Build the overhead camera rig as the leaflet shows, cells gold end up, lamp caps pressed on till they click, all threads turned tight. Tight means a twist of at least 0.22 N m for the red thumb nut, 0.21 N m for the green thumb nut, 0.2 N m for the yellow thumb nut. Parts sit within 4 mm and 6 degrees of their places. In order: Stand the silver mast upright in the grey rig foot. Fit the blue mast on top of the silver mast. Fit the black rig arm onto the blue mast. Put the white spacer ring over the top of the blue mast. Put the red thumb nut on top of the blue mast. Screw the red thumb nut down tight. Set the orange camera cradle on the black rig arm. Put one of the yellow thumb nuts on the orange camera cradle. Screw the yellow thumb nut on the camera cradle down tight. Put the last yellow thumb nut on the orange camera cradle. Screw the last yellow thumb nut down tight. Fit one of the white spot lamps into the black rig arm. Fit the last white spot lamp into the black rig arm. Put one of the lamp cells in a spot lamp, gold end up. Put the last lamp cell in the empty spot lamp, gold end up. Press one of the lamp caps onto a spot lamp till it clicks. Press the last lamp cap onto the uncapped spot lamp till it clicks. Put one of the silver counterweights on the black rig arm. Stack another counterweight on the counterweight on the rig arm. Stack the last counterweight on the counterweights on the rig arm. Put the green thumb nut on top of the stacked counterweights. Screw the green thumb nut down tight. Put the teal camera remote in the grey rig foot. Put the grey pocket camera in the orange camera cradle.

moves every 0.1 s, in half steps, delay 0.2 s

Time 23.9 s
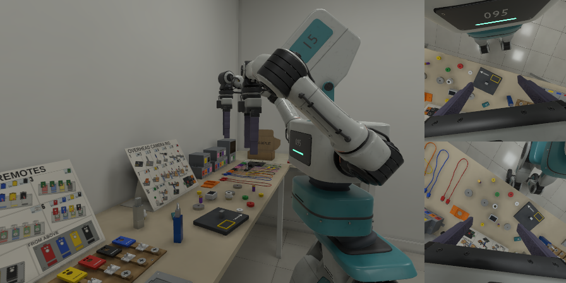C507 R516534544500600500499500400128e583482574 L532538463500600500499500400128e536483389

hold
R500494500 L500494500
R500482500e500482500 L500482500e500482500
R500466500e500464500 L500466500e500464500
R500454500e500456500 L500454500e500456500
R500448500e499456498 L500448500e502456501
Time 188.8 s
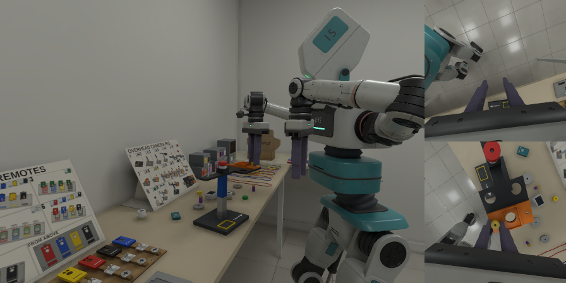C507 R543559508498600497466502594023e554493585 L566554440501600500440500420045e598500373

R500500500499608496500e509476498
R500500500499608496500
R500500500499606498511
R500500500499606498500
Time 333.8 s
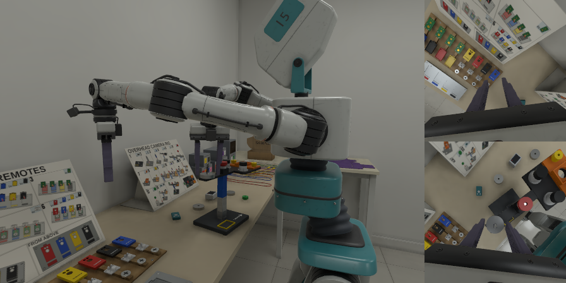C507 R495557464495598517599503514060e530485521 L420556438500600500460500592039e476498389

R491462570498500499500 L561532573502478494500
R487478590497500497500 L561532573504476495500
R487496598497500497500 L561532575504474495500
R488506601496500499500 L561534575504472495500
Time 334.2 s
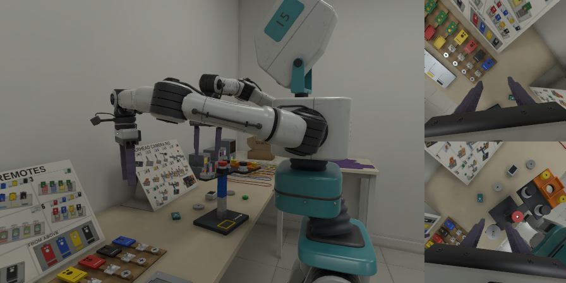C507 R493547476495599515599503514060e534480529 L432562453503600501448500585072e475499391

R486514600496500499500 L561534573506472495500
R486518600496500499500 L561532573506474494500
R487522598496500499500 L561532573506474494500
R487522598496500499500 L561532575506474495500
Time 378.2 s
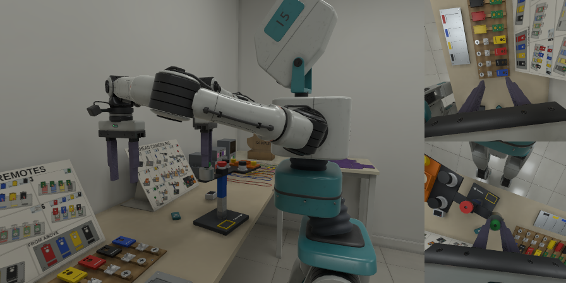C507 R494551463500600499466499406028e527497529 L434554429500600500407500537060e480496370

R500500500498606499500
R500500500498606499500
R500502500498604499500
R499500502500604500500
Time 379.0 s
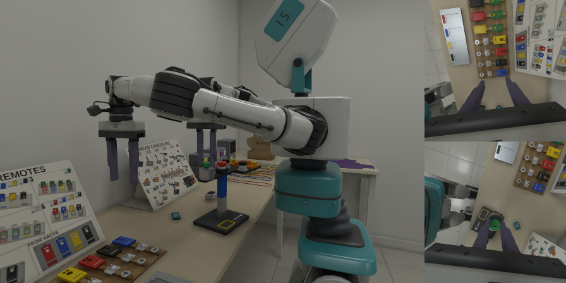C507 R494551463499600499407500537028e530489529 L434554429500600500407500537060e480496370

R500500500501604498500
R502500501501606498500
R500500500498606499500
R500500500498604499500
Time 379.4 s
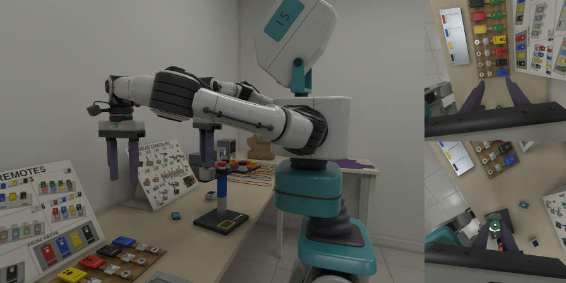C507 R494551463500600499462500593028e532484528 L434554429500600500407500537060e480496370

R500500500499604498500
R500500500501606498500
R500500500500606500500
R500500500500606500500
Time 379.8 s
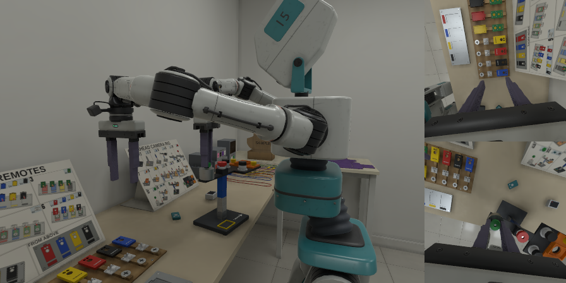C507 R494551463500600499540501592028e534479527 L434554429500600500407500537060e480496370

R500500500498606499500
R500500500498604499511e519468485
R500500500500604500500
R500500500500598500500
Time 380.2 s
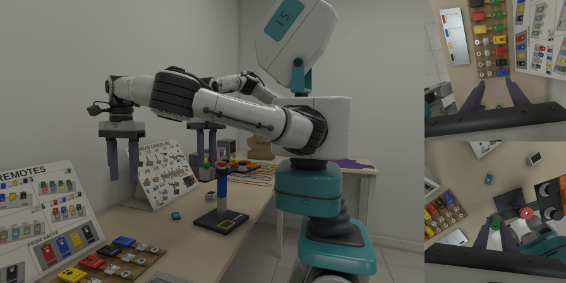C507 R494551463500600499594501534028e536473525 L434554429500600500407500537060e480496370

R500500500500560500500
R499500502500520500500
hold
hold
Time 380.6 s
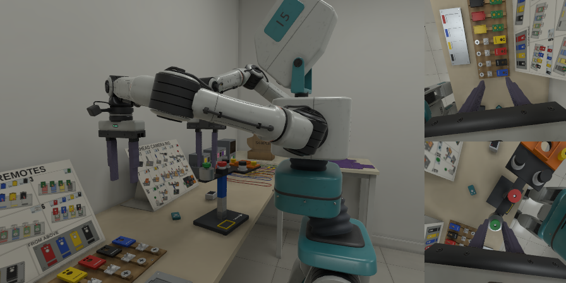C507 R494551463499600499598501478039e540468521 L434554429500600500407500537060e480497370

hold
hold
R500500500500456500500
R500500500500412500500
R500500500500396500500
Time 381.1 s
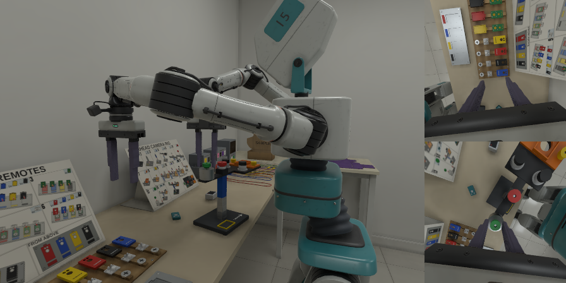C507 R494551463499600499598501483039e540468521 L434554429500600500407500537060e480497370

R500500500502394501500
R500500500501396502500
R500500500499396502500
R500500500500394500500
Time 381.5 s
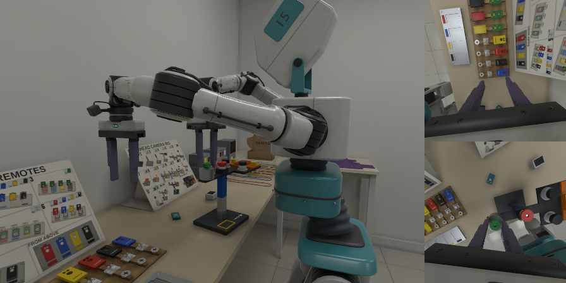C507 R494551463500600499582501558039e536474525 L434554429500600500407500537060e480497370

R500500500502394501500
R500500500501396502500
R500500500500396500500
R500500500500396500500
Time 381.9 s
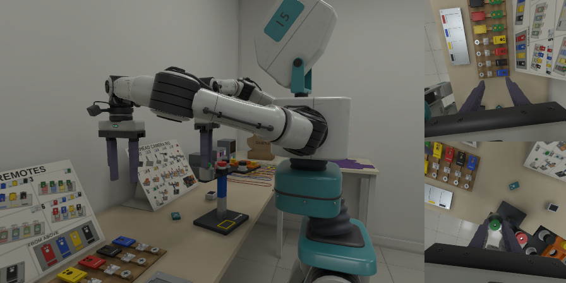C507 R494551463499600499515501599039e534480527 L434554429500600500407500537060e480497370

R501502498500394500500
R500502500500394500500
R500500500499396502500
R500500500499396502500e495512503
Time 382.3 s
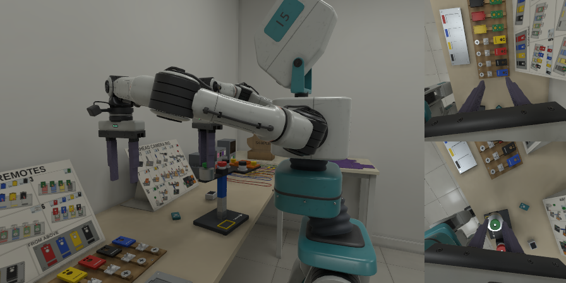C507 R494551463500600499439501580039e531486529 L434554429500600500407500537060e480497370

R502500501502394501500
R500500500502394501500
R500500500500396500500
R500500500500396500500
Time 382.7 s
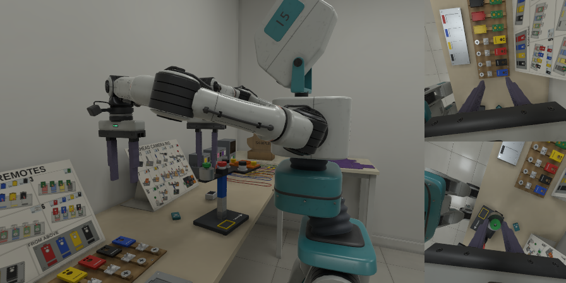C507 R494551463500600499401500512039e530489529 L434554429500600500407500537060e480496370

R500500500499394502500
R500500500499394502500
R500500500502396501500
R500500500502396501500
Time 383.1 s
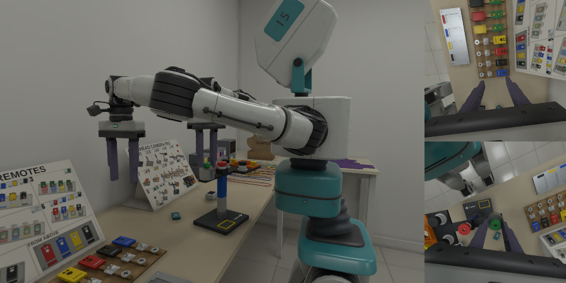C507 R494551463499600499423499437039e528494530 L434554429500600500407500537060e480496370

R501502498500394500500
R500500500499394502500
R500500500501396502461
R499500502502396501500
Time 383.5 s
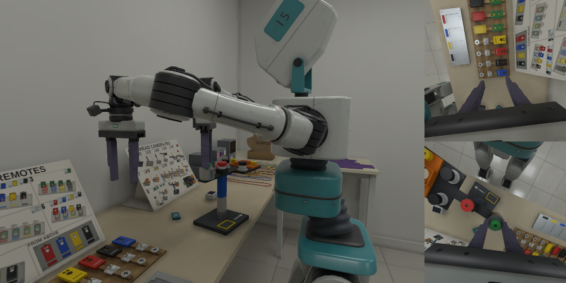C507 R494551463500600499492499400039e527498529 L434554429500600500407500537060e480496370

R500500500502410501500
R500500500500484500500
R500500500500562500500
R500500500500598500500
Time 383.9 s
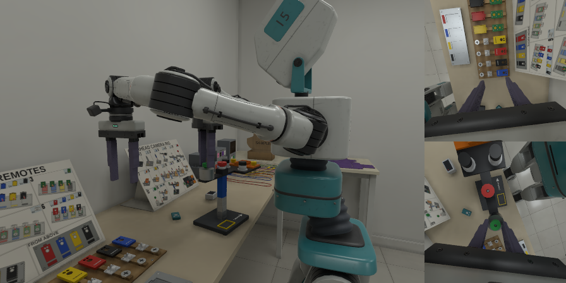C507 R494551463500600499555500416039e527500529 L434554429500600500407500537060e480496370

R500500500498606499500
R500500500498606499500e505482504
R500500500499604498500
R500500500499604498500
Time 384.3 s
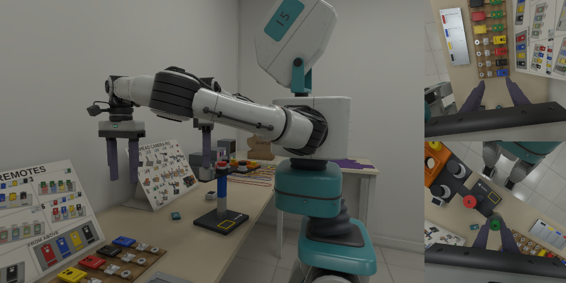C507 R494551463499600499485499401029e527498529 L434554429500600500407500537060e480496370

R500500500498606499500
R500500500498606499500
R500500500500606500500
R500500500500606500500
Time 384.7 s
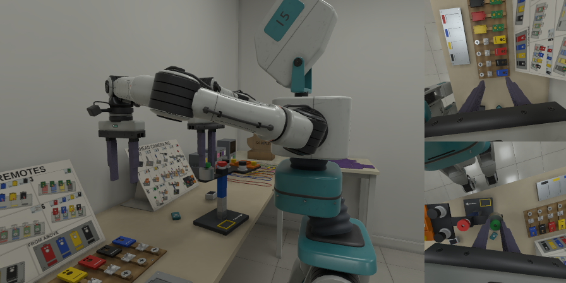C507 R494551463500600499419499442029e528495529 L434554429500600500407500537060e480496370

R500500500498604499500
R500500500498604499500e510478503
R500500500498606499500
R502500501500606500500
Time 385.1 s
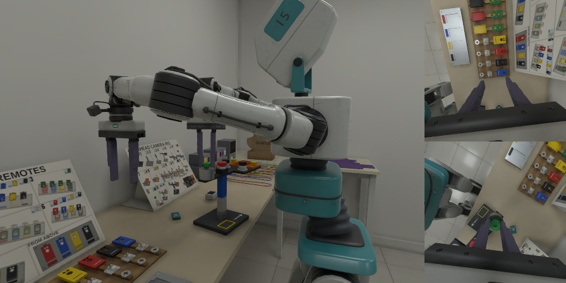C507 R494551463500600499402500518029e529491529 L434554429500600500407500537060e480496370

R502500501501604498500
R502500501499604498500
R502500501499606498500
R502500501499606498500
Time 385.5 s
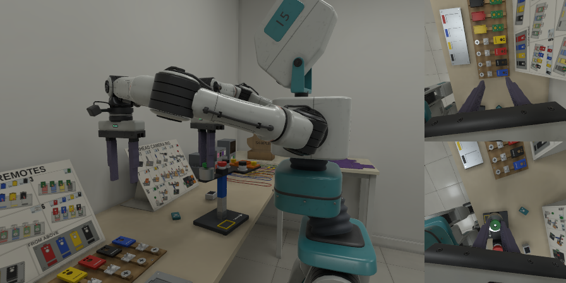C507 R494551463499600499444500583029e531486529 L434554429500600500407500537060e480496370

R500500500499604498500
R500500500499604498500e513472491
R500500500498606499500
R500500500500606500500
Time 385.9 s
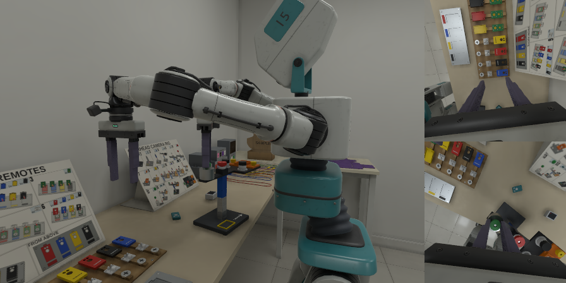C507 R494551463500600499531501595029e534480527 L434554429500600500407500537060e480497370

R500500500498606499500
R500500500498606499500
R500500500498604499510
R500500500500604500500
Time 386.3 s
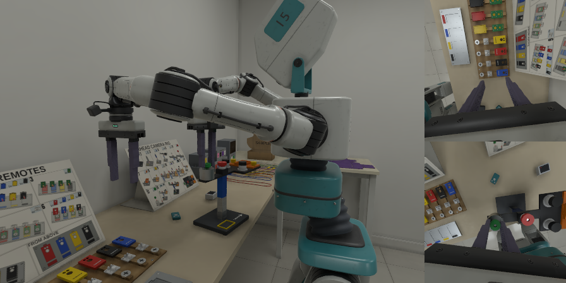C507 R494551463500600499585501552029e536475525 L434554429500600500407500537060e480497370

R500500500500598500500
R500500500500560500500
R500500500500520500500
hold
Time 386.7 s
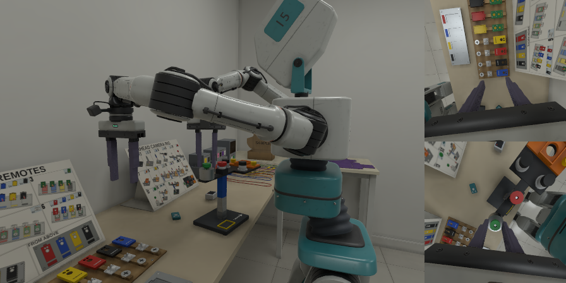C507 R494551463499600499598500482039e539469522 L434554429500600500407500537060e480497370

R500500500500500500500
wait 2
R500500500500454500500
R500500500500410500500
R498500501499396502500
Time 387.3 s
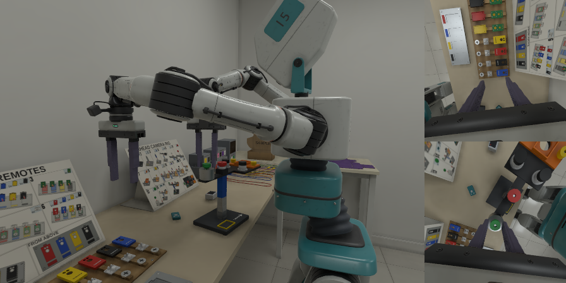C507 R494551463500600499598500478039e539469522 L434554429500600500407500537060e480497370

R500500500499396502500
R500500500502396501500
R500500500502396501500
R500500500499394502500
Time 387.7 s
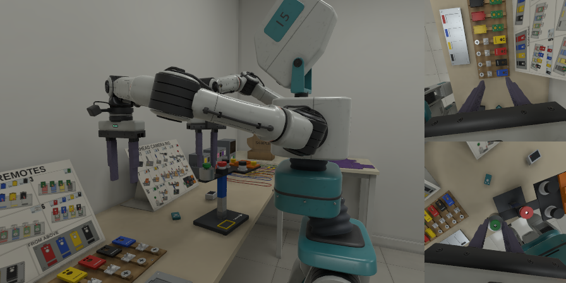C507 R494551463500600499587501549039e536475525 L434554429500600500407500537060e480497370

R500500500499394502500
R500500500502396501500
R500502500502396501500
R500502500500394500500
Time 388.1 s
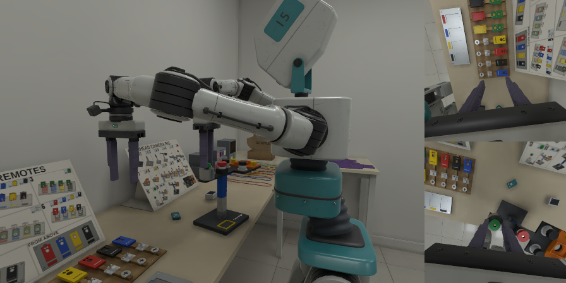C507 R494551463499600499525501597039e533481528 L434554429500600500407500537060e480497370

R500500500500394500500e493518504
R500500500499396502500
R501500498499396502500
R500500500500394500500
